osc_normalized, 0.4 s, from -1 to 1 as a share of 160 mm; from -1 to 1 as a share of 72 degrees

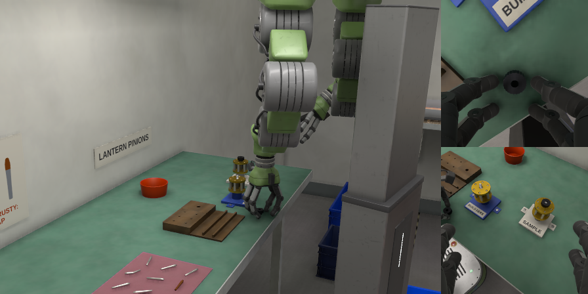R 320 -317 1017, 52 52 -68, 76 -64 8, 126, tips 18 -74 147, 18 74 147, -18 74 147, -18 -74 147. L 258 -41 816, -1 0 -100, -44 -90 0, 34, tips 18 25 147, 18 -25 146, -18 -26 146, -18 25 147. Base. Camera -466 1146 1407, 58 -77 -27, -79 -61 2

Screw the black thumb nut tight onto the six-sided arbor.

[0.000, 0.000, 0.000, 0.000, 0.000, 0.000, -1.00, 0.000, 0.000, 0.000, 0.000, 0.000, 0.000, 0.000, 0.000, 0.000, 0.000, 0.000, 0.000, -0.001, 0.002, 0.000, 0.000, 0.000, 0.000, 0.89, 0.000, -0.034, -0.010, 0.000, 0.047, -0.012, 0.000, 0.047, -0.012, 0.000, -0.045, -0.015, 0.000, 0.000, 0.000]
